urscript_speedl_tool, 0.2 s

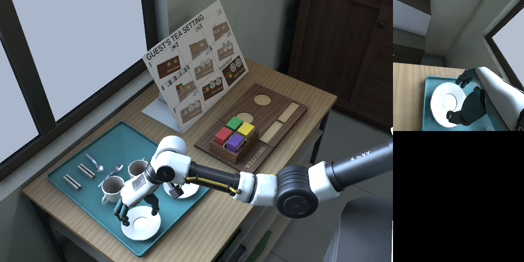R -167 997 632, 0 100 -5, -95 -2 -32, 61, tips 15 8 124, 24 85 125, 6 85 125, -10 40 66, -22 39 59. Base. Camera 1061, -1 72 69, 100 1 0

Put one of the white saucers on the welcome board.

speedl(in_tool([0.000, 0.000, 0.000, 0.00, 0.00, 0.00]), a=5)
rq_move(90)
set_thumb([0.000, 0.000, 0.000])
set_index([0.000, 0.000, 0.000])
set_middle([0.000, 0.000, 0.000])
set_ring([0.000, 0.000, 0.000])
set_little([0.000, 0.000, 0.000])
set_base([0.000, 0.000, 0.00])
